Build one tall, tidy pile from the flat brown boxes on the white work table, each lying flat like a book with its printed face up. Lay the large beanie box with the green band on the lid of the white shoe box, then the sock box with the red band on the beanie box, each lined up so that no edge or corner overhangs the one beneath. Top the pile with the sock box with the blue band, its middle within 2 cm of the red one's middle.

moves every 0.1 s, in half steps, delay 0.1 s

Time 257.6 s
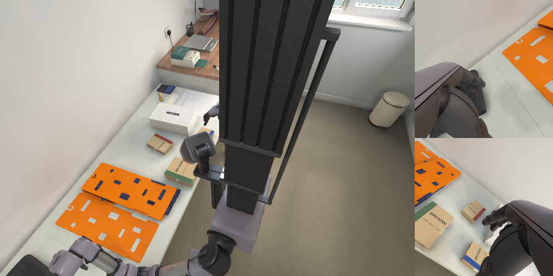C550 R504723461500600501407500536096t515488623i526605624m505606625r484606622l460602603e567734489 L352762307500600500593500463096t515512623i526395624m505394625r484394622l460398603e422778292

hold
Lt507496501i500497499m500499500
Lt537474501i501491496m500491499r500496499
Lt557443487i503475486m500478495r499486495l499495497
Lt549419467i504468477m500461483r497472485l498490493
Lt509413453i503471476m500465479r497470480l496483486
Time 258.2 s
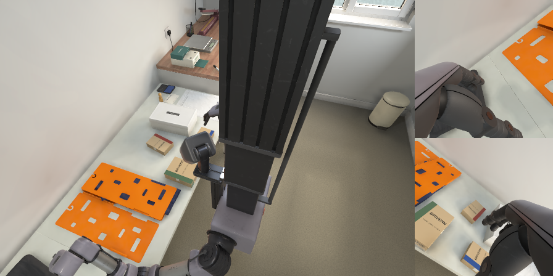C550 R504723461500600501407500536096t515488623i526605624m505606625r484606622l460602603e567734489 L352762307500600500593500463088t553487623i527385620m505383624r483388620l460397603e422778292

Lt485440464i502485485l496484484
Lm500492491r499490490l498491490
Lt491492496r499495495l499496495
Lt494496498i500497496
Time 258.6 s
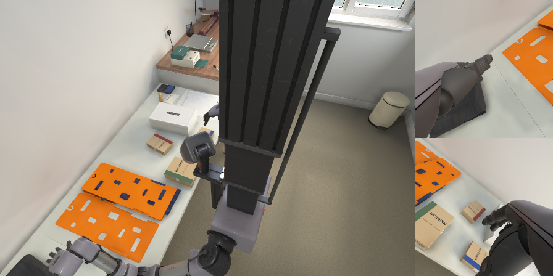C550 R504723461500600501407500536096t515488623i526605624m505606625r484606622l460602603e567734489 L352762307500600500593500463032t563401576i530360601m505348603r480358600l456380589e422778292

Rt507504501i500503499m500501500 Lt494497499
Rt537527501i501509496m500509499r500504499 Lt495497499
Rt557557487i503525486m500522495r499514495l499505497
Rt549581466i504532477m500538483r497528485l498510493
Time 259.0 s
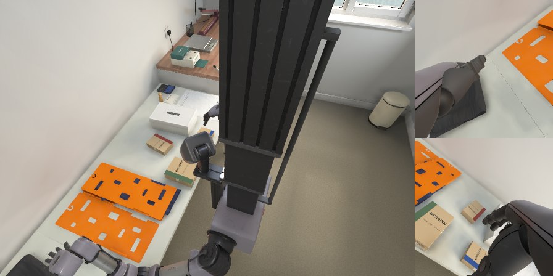C550 R504723461500600501407500536096t528495625i526609623m505609625r484607622l460602603e567734489 L352762307500600500593500463028t556397575i530360601m505347602r480355597l456381589e422778292

Rt509586453i503529476m500535479r497530480l496517486
Rt485560465i502515485r498521484l496516484 Lt501500500
Rt481529483m500508492r499511490l498509490
Rm500503497l499504495 Lt499500500
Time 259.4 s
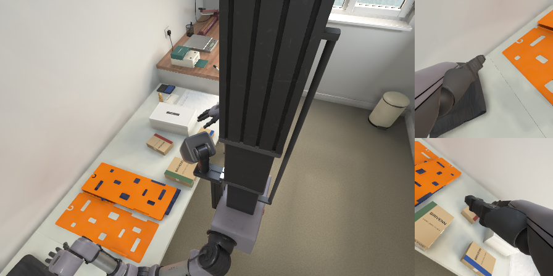C550 R504723461500600501407500536038t570592580i530641601m505650605r480640602l457618591e567734489 L352762307500600500593500463028t556396574i530359601m505347602r480355597l456381589e422778292

Rt492505498i500503496r500502498 Lt497499500
R500498500r500501499e500498500 L500498500t496499500
R500490500e500490500 L500490500t499500500e500490500
R500478500e500478500 L500478500e500478500
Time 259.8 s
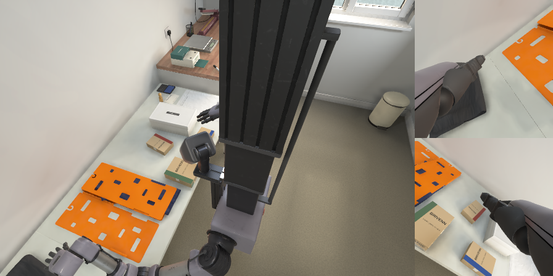C550 R504723461500600501407500536029t558603575i530640601m505653602r480645598l456619589e567734489 L352762307500600500593500463027t554395574i530359601m505347602r480355597l456380589e422778292

R500468500t501500500e500468500 L500468500e500468500
R499460498e519452492 L500462500e500462500
R499452498t499500500e551428477 L500454500e498454501
R500446500t497501500e569410464 L500446500e495450504
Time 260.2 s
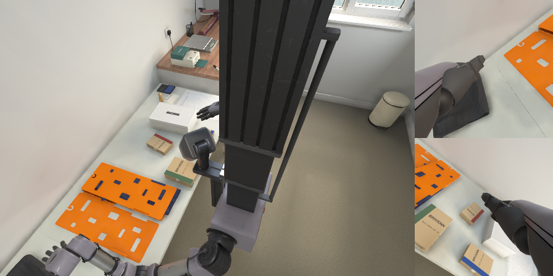C550 R504716461500600501407500536029t558603574i530641601m505653602r480645598l456619589e569726488 L352755307500600500593500463028t555396574i530359600m505347602r480355597l456380589e422771292

R500450500t496502500e541428478 L500450500e495452504
R499456498t499501500e507454496 L500458500e498458501
R497460500e495464504 L500462500e500462500
R500460500e493466504 L500460500e500460500
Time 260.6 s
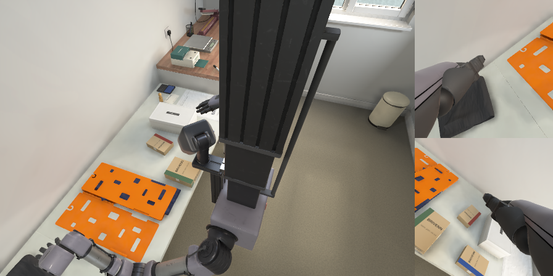C550 R505706461500600501407500536028t555604574i530641601m505653602r480645598l456619589e578711483 L352745307500600500593500463028t555396574i530359600m505347602r480355597l456380588e422761292

R500460500e497462503 L500462500e500460500
R500458500e503454497 L500458500e500458500
R500460500e498460501 L500460500e500460500
R500460500e500460500 L500460500e500460500
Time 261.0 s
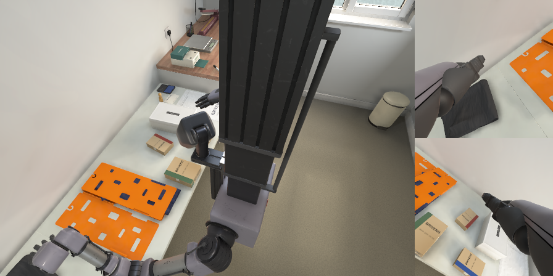C550 R505697461500600501407500536028t556604574i530641601m505653602r480645598l456620589e578702484 L352736307500600500593500463028t555396574i530359600m505347602r480355597l456380588e422752292

R500460500e498462501 L500460500e500460500
R500458500e500458500 L500458500e500458500
R499460498e498460501 L500460500e500460500
R500460500e500458500 L500460500e500460500
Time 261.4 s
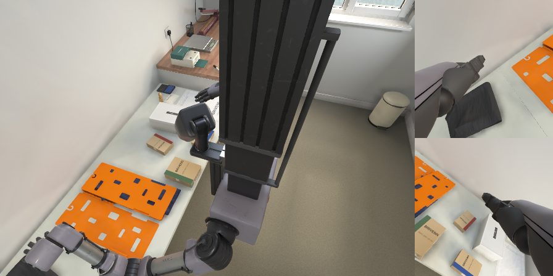C550 R504688461500600501407500536028t556604574i530641601m505653602r480645598l456620589e578693484 L352727307500600500593500463028t555396574i530359600m505347602r480355597l456380588e422743292

R500462500e498462501 L500462500e500462500
R500462500e495466504 L500462500e500462500
R500462500e493464504 L500462500e500460500
R500460500e498460501 L500460500e500460500
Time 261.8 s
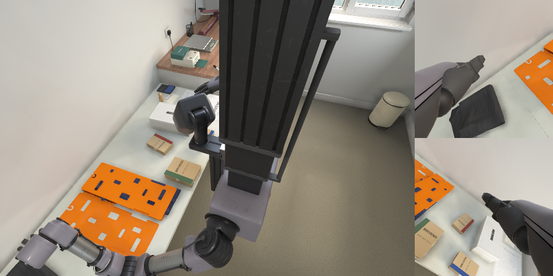C550 R505679461500600501407500536028t556604574i530641601m505653602r480645598l456620589e577685484 L352718307500600500593500463028t555396574i530359600m505347602r480355597l456380588e422734292

R500460500e502458499 L500460500e500460500
R500462500e493464504 L500462500e502462499
R500468500e460488521 L500468500e503466497
R500478500e422514538 L500478500e505474496
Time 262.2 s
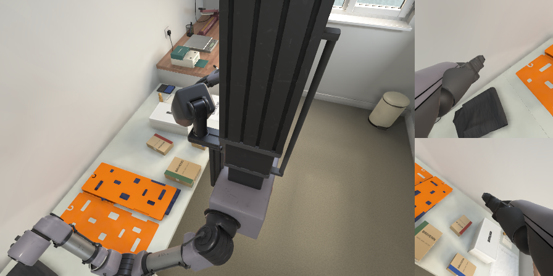C550 R505670461500600501407500536028t556604574i530641601m505653602r480645598l456620589e577677484 L352710307500600500593500463028t555396574i530359600m505347602r480355597l456380588e422726292

R500488500e444512524 L500486500e503484497
R500496500e487502506 L500496500
Re504498499
hold
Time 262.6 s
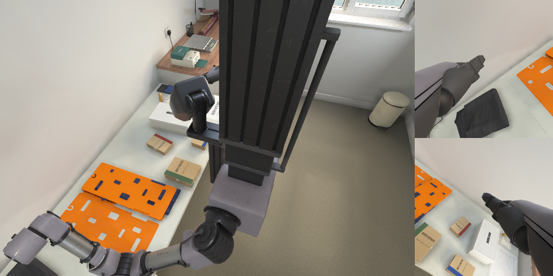C550 R504667461500600501407500536028t556604574i530641601m505653602r480645598l456620589e566678489 L352707307500600500593500463028t555396574i530359600m505347602r480355597l456380588e422722292

hold
B499501497
Ll500498498 B497503487
B494506472
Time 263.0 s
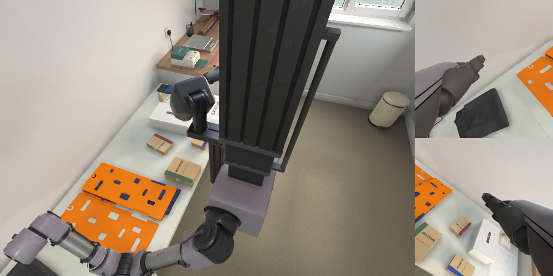C550 R505667461500600501407500536028t556604574i530641600m505653602r480645598l456620589e567678489 L352707307500600500593500463028t555396574i530359600m505347602r480355597l456379588e422722292

Ll500500499 B491510457
Ll500499499 B489513446
B487516437
B485517430
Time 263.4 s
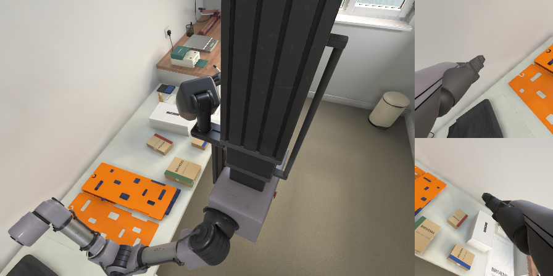C550 R519667458500600501412500547028t556604574i530641600m505653602r480645598l456620589e584678478 L350707323500600500588500453028t555396574i530359600m505347602r480355597l456378586e418722300

Ll500499499 B485518427
B486517428
B486517430
B487515439
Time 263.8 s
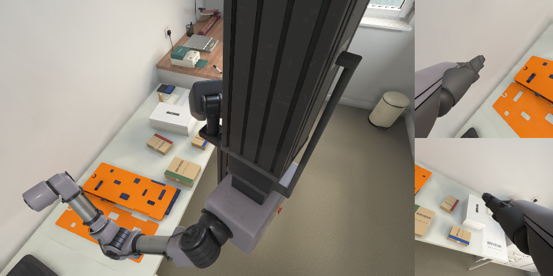C550 R546667448500600501424499565028t556604574i530641600m505653602r480645598l456620589e613678454 L351707353500600500576500435028t555396574i530359600m505347602r480355597l455377584e412722316

B489512448
B492509459
B495506473
B497503488
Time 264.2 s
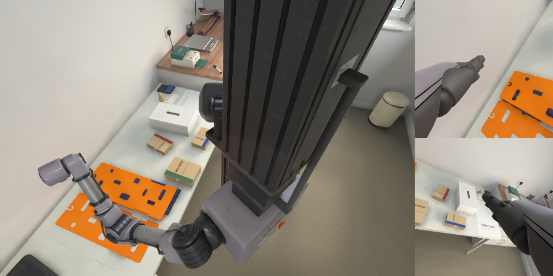C550 R563667437500600501436499577028t556604574i530641601m505653602r480645598l456620589e631678432 L356707375500600500564500423028t555396574i530359600m505347602r480355597l455377584e410722328

hold
hold
hold
hold
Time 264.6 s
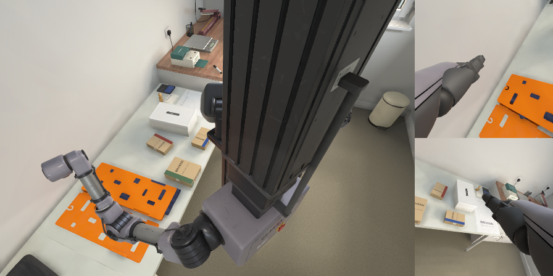C550 R566667435500600501437500578028t556604574i530641601m505653602r480645598l456620589e633678428 L357707378500600500562500422028t555396574i530359600m505347602r480355597l455377584e410722329

hold
hold
R496502501498500501500
R490504501497500503500
R484506500494500505500
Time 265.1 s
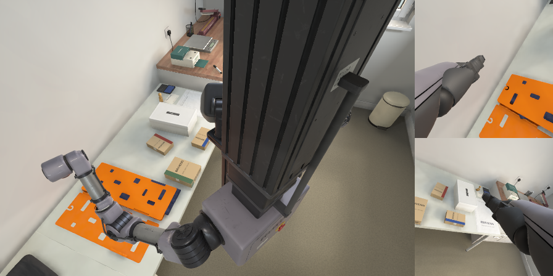C550 R565667435500600500437500578028t556604574i530641600m505653602r480645598l456620589e633678429 L357707378500600500562500422028t555396574i530359600m505347602r480355597l455377584e410722329

R480508501492500507500e500500500
R474510504489500509500
R470514502487502509500e498502501
R463516503484502512500e503498497
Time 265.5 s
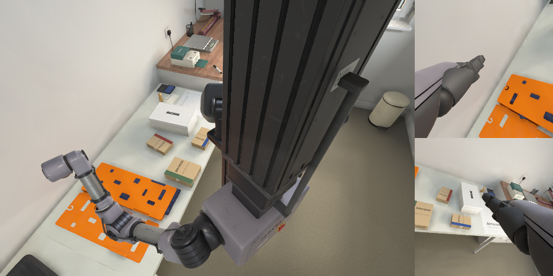C550 R560669436494600493437502578028t556604574i530641600m505653602r480645598l456620589e632679430 L357707378500600500562500422028t555396574i530359600m505347602r480355597l455377584e410722329

R459518501482504513500e500502500
R453520501477504517500e494504508
R449522499473506518500e495508507
R446522496469508519500e495510507
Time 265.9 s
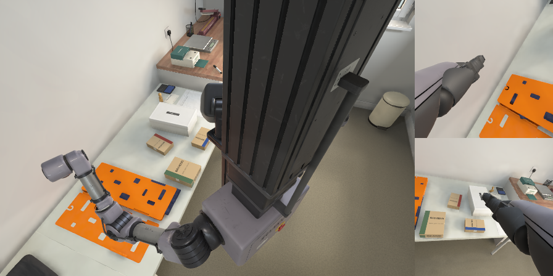C550 R550674435485596478439508579028t556604574i530641600m505653602r480645598l456620589e632680430 L356707378500600500562500422028t555396574i530359600m505347602r480355597l455377584e410722329

R439522494464510520500e495514507
R434522491457514524500e492516509
R430518486450518527500e491522511
R426512484438522532500e489528512 Li500499499
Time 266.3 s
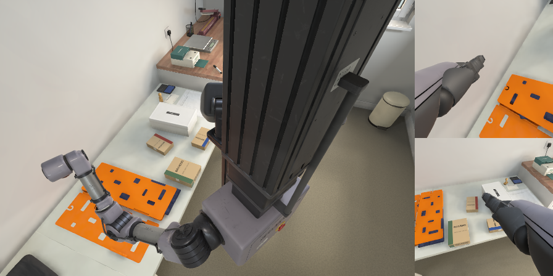C550 R536678432467582453443523579028t556604574i530641600m505653602r480645598l456620589e631682431 L356707378500600500562500422028t555396574i530359600m505347602r480355597l455377584e410722329

R422504483424528534500e489536509
R426494487414534532500e489540509 Li500498497
R431484496404538530500e488546508 Li500499498
R438478508399538526500e490548503
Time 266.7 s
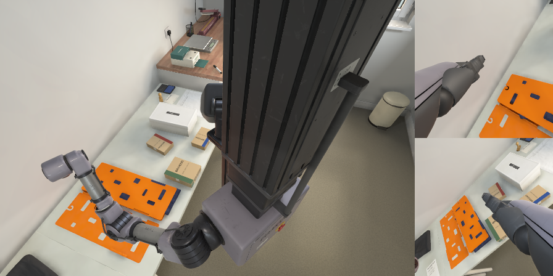C550 R519677428440534428451555567028t556604574i530641600m505653602r480645598l456620589e629689433 L357707378500600500562500422028t555396574i530358599m505347602r480355597l455377584e410722330

R446476523389538524500e493554498 Li500499499
R457480539384538521500e490554495 Li500499499
R466486556378538518500e497556490
R475496569371536516500e497554484 Li500499498
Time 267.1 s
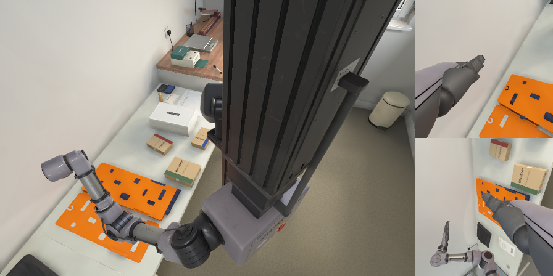C550 R508669435421466449451586518028t556604574i530641600m505653602r480645598l456620589e627701433 L357707378500600500562500422028t555396574i530359600m505347602r480355597l455377584e410722329

R485510581367532514500e497556481
R495524589363528515500 Li500498497
R503538590362524518500 Li500499499
R510550586364520519500 Li500499499
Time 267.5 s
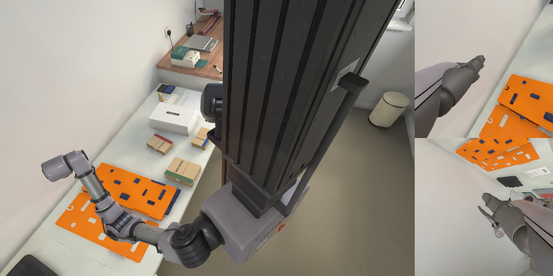C550 R505671455423440521439561449028t556604574i530641600m505653602r480645598l456620589e625714429 L357707378500600500562500422028t555396574i530360601m505347602r480355597l455377584e410722329

R515562582361516522500 Li500499499
R517568575362512526500 Li500499498
R518570564367510532500 Li500498497
R517574551368508537500
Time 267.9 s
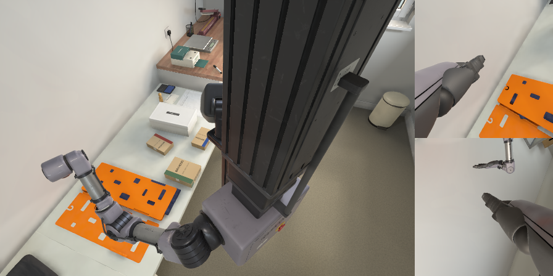C550 R509686475434481573430480432028t556604574i530641600m505653602r480645598l456620589e624726423 L356707378500600500562500422028t555396574i530360601m505347602r480355597l455377584e410722329

R514578541368504542500
R510576531372502547500
R507576520374502550500
R503574513380502550500
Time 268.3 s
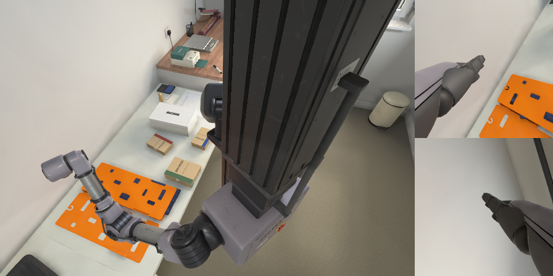C550 R512705483432534565447416490028t556604574i530641600m505653602r480645598l456620589e621737415 L356707378500600500562500422028t555396574i530360601m505347602r480355597l455377584e410722329

R500574506381502552500
R494574500382504553500
R492574494384506552500
R490572488388506551500
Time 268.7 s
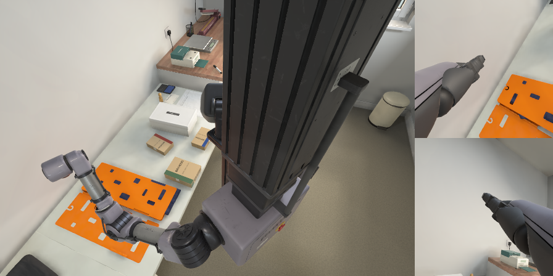C550 R510722483415547526481429567028t556604574i530641600m505653602r480645598l456620589e615747407 L357707378500600500562500422028t555396574i530360601m505347602r480355597l455377584e410722329

R488568484394506549500
R485568479394508546500
R483564475399508542500
R481562472403508538500
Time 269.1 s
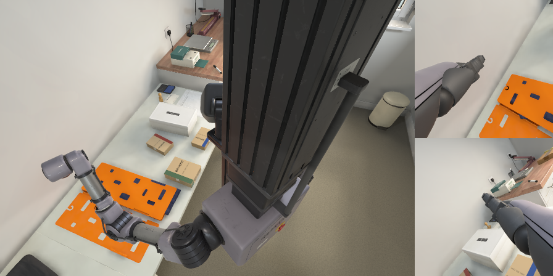C550 R507736478403523500499497600028t556604574i530641600m505653602r480645598l456620589e609756399 L357707378500600500562500422028t555396574i530360601m505347602r480355597l455377584e410722329

R481564469405510534500
R479560466410510530500
R477556461414508526500
R479550460420506524500
